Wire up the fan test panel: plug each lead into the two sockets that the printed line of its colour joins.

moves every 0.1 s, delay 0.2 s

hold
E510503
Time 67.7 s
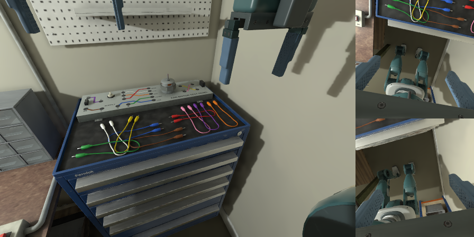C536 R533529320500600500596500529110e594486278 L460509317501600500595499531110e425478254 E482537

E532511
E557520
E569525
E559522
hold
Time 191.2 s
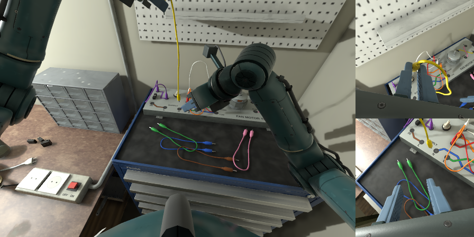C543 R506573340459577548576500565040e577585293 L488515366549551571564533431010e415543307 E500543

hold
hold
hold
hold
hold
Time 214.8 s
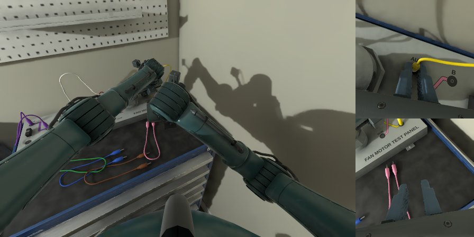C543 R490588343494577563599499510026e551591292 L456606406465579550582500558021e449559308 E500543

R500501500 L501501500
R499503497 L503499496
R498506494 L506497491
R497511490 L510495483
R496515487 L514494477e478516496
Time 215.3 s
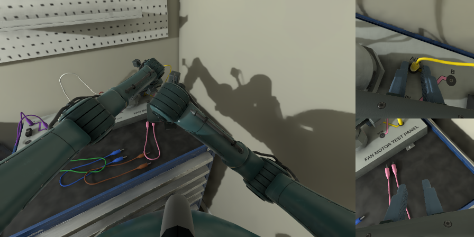C543 R489590342494577563599499510026e551592291 L458605404465579550582500558022e447561308 E500543

R495517484 L517493472
R495517484 L518492471500501500500
R495515488499498497500 L513491473498506502500
R495511495498494494500 L505490476496512504500
R495504505497488488500 L492490481494522508500
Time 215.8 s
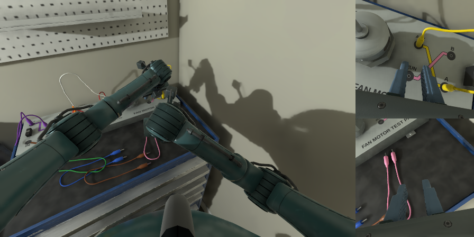C543 R487598335495577563599497511026e551597287 L466601391466579551584501555022e437569306 E500543

R496498514495483484500 L482489485493531513500
R496493520494480481500 L474489487492537516500
R495491522493478481500 L472488488492539517500e449490489
R495490523492477481500 L471487488494540518500
R496490523492476481500 L471487489496540519500
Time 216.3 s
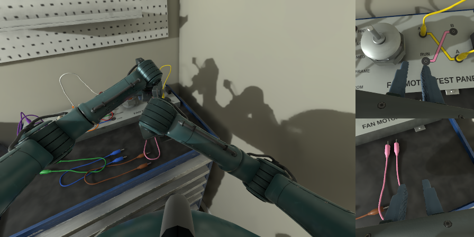C543 R484597342500584555587473541026e549587296 L457595382478579557597526502022e415569301 E500543

R496491523492476482500 L471488489497540520500
R496491523492476483500 L472487489498540521500
R497492523492475484500 L475488488500539522500
R498493522492473484500 L481492487501538524500
R503498521493471482500 L494499485502538527500
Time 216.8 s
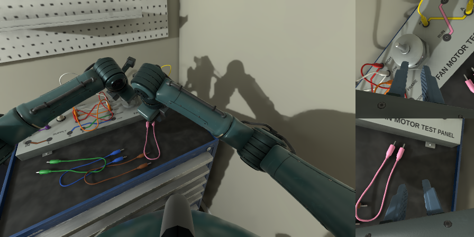C543 R483592353506590543554460574026e544570305 L443589377492577564565553445022e392562290 E500543

R506502520495469482500 L507506483503537530500
R509506519496467482500 L518512482503536533500e496492498
R511508519496466481500 L524515481502535535500
R512510519496465481500 L527517481502534536500
R511510518495465481500 L528518481502534537500
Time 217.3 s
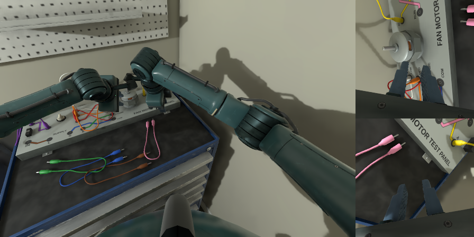C543 R486594365515591538485464592026e542560308 L446592367498571570476568431022e385557286 E500543

R511509518495465481500 L528517481502533537500
R511509518495466481500 L527516481502532537500
R511509517494467481500 L526516481502531536500
R510508516494470483500 L524514483501528533500
R507506512495477487500 L518511487501521526500
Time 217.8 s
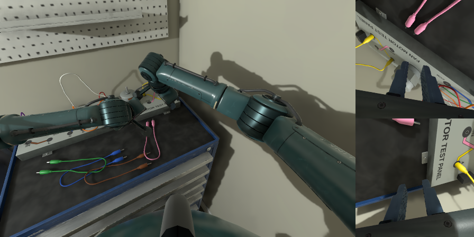C543 R491598373521589540430485570026e541555309 L459600358495566575413533465022e392557292 E500543

R505504508497485491500 L512507491500514517500
R502501504499493495500 L505504496500506508500
hold
R500500500500499500500 L500500500500500500500
L500500500
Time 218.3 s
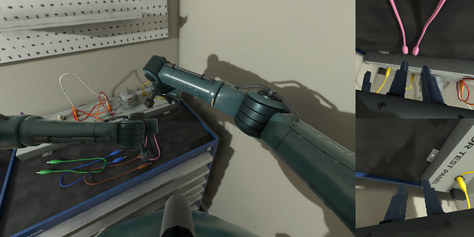C543 R494600378525588541411504546026e540554309 L466605353494563577400501492022e397556296 E500543

hold
hold
L499503503
L499506508
R500500500 L498511514
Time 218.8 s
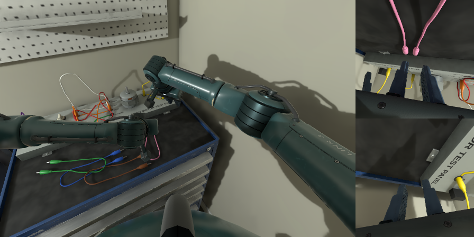C543 R494600378524588541411504545026e540554309 L466605353494563577400501492022e397556296 E500543

L497515518500499500500e505502503
L497517518
L499515516
L499514511
L499511507
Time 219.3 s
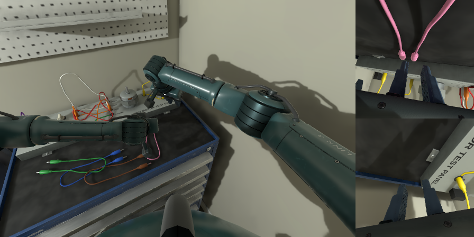C543 R494600378524588541411504545026e540554309 L465612362494563577400501491022e399557297 E500543

L499507504
L500504502
hold
L500502500499500500478
hold
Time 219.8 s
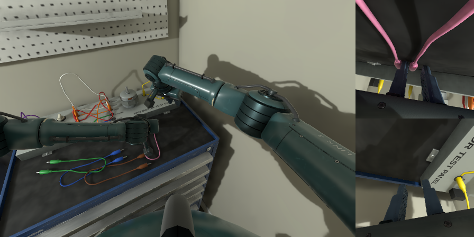C543 R494600378524588541411504545026e540554309 L464615364493563577400501491022e400559298 E500543

L501502500500500500500
hold
hold
hold
L501498499
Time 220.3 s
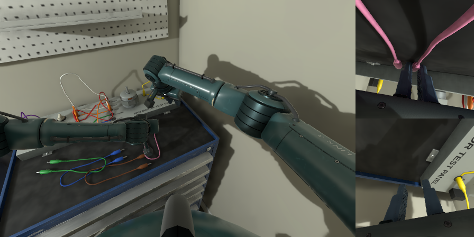C543 R494600378524588541411504545026e540554309 L464615364493563577400501490010e400559298 E500543

R500500500 L501493498
R498501498501500500500 L496486495
R494501495502499500500 L489483491501500499500
R488502490504498499500 L479485483502501499500
R483503486506497498500 L470490477504501498500
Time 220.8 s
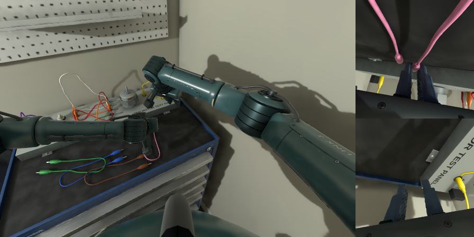C543 R492600377524587543411503545026e540554309 L461610361494563578400502491010e397557296 E500543

R479504482507495498500 L463494472505501498500
R476504479508495498500 L459497470505502498500
R473505476509495497500e492504497 L459497469504502498500
R469506474510494497500 L460497470504501498500
R467505473511493496500 L463498473504501498500
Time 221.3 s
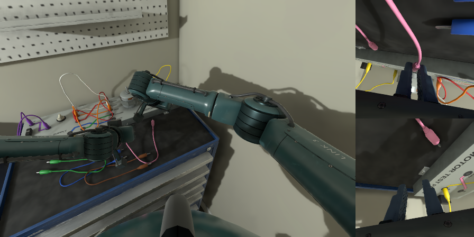C543 R482602368524580555408501538026e539558308 L443607347498557582400506494010e377554277 E500543

R469505473511494496500 L467498476504501498500
R476504478509496497500 L475499482503501499500
R484503486506497498500 L484499488
R492502494 L493500495501500500500
L498500499
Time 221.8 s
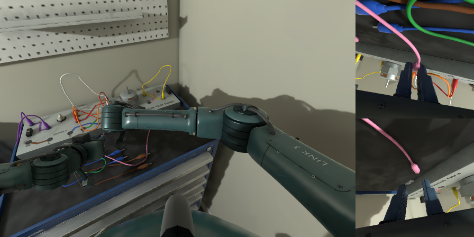C543 R468605356522568570404500529026e530560305 L429606336501552585400508496010e366550257 E500543

hold
hold
hold
R502502503500499500500
R503506507501497500500
R504511512502496499500
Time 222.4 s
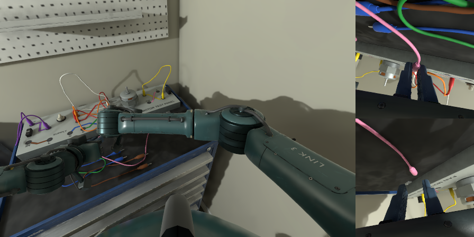C543 R468605356522567571404501529026e530560305 L428606335501552586400509496010e366550256 E500543

R505515515502495499500 L500500500
R506517516502494499500
R505516515502495500500
R503513510502497500500
R502510506
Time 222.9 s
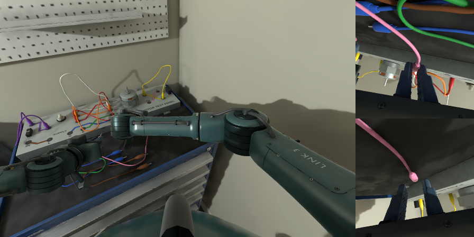C543 R470612363516564575402501520026e534563305 L428606335501552586400509496010e366550255 E500543

R501508503
R500505502
hold
hold
R500502501500500500474
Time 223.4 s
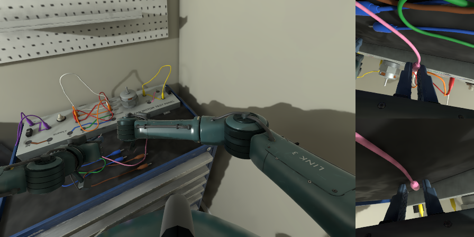C543 R470616365515563576402501519026e533565305 L428606336501552586400509496010e366550256 E500543

hold
hold
hold
hold
hold
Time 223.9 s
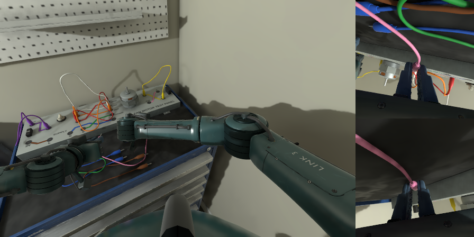C543 R470616365515563576402501519011e533565305 L428606336501552586400509496010e366550256 E500543

R501496498499502503500 L498498499499499498500
R502489494500505506500 L496496498499498495500
R503476489501509511500 L494491496499495490500
R504468485502513516500 L494488496498492486500
R507465486503519522500 L500486502496488481500
R508466489505524527500 L508485511495485475500
R510468493506528532500 L516485520494481470500
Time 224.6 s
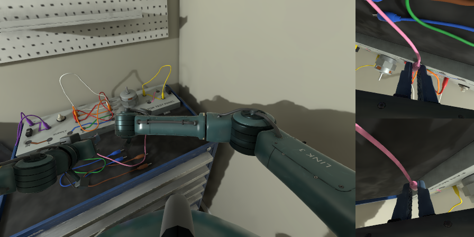C543 R472603359514565575410477537011e539563307 L426602335502555584406529483010e365547251 E500543

R511470496507531536500e511507500 L521485526493478467500e512500533
R513470497507532538500 L525484529493476466500
R512470497507532539500 L526483530493475466500
R512471498507532539500 L526484530492474466500
R513472499507532539500 L526484530492473466500
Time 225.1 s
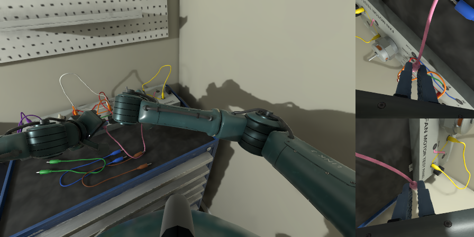C543 R478587356512565575473429565011e545568306 L437593348504563578450569447010e370548267 E500543

R517477506505532539500 L526484532492472466500
R521482516503532538500 L526484535492471465500
R527490529500533537500 L527485539491469464500e529503534
R531496538498533536500 L527486541490468464500
R533500543498533534500 L527485542490467464500
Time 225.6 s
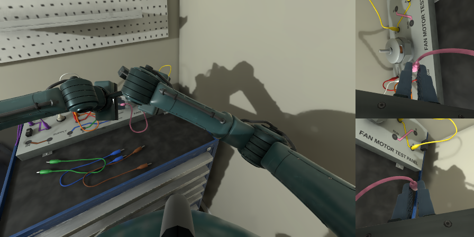C543 R486576360511567574552433553011e546575303 L449585363508570571522568430010e384550286 E500543

R534500544498534533500 L527485542489466464500
R532500542498533531500 L526486540489467466500
R529500539498531528500 L523487537490469470500
R522500530498524521500 L517490528493476478500
R514499519499516513500 L511493519495484486500
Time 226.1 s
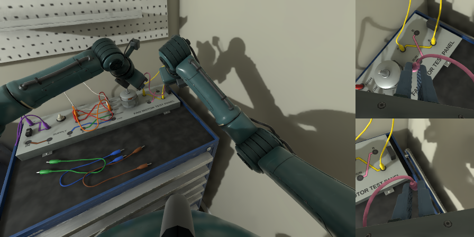C543 R503577382510576564598482505011e544574303 L464578385515577562588518456010e405553301 E500543

R506499509500508506500 L504496509498492493500
L501498503
hold
L500500500500500500500
R500500500
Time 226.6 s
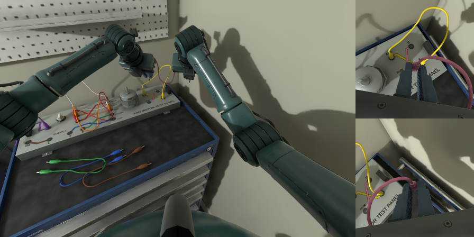C543 R509577389510579560599499485011e542571304 L468575392517578560597499475010e411552304 E500543

hold
hold
hold
B501497508
B503491523
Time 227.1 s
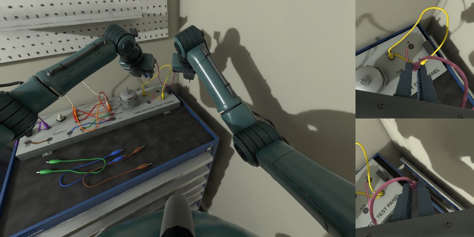C543 R509577389510579560599499485011e542571304 L468575392517578560597499475010e411552304 E500543

B507483541
B509477555
B511473563
B511473565
B510476559
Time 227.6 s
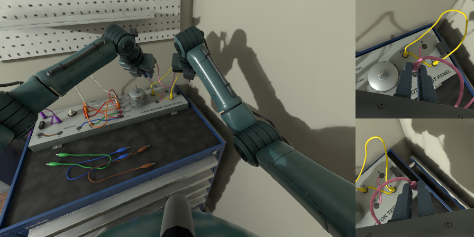C543 R509577389510579560599499485011e542571305 L468575392517578560597499475010e410552303 E500543

B508481548
B505487531
B502495513
hold
hold
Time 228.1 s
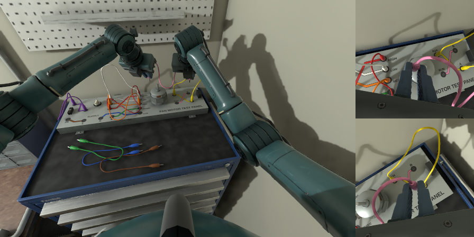C543 R509577389510579560599499485011e542571304 L468575392517578560597498475010e411552304 E500543

L499500500
hold
hold
hold
hold
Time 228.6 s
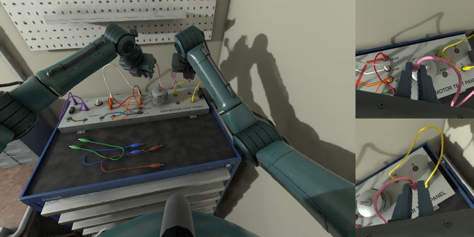C543 R509577389510579560599499485011e542571304 L468575392517578560597499475010e411552304 E500543

R501504504
R501509510
R502516518
R503521524
R503525528501500500500
R503527530
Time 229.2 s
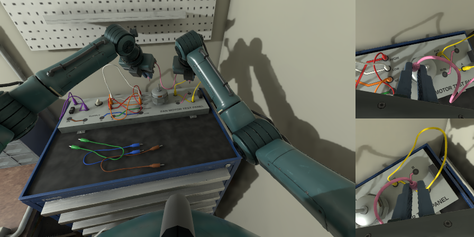C543 R510583396510579560599499485011e541569305 L468575392517578560597499475010e411552304 E500543

R504528528
R503526523
R501523515
R500519508
R500514503
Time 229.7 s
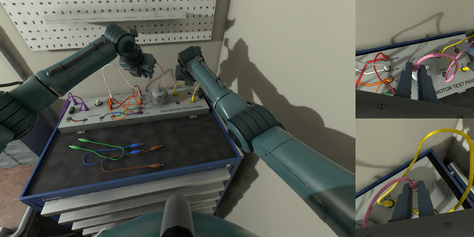C543 R511598409510579561599499485011e536560306 L468575392517578560597499475010e411552304 E500543

R500509501
R500505500
hold
hold
R500501500
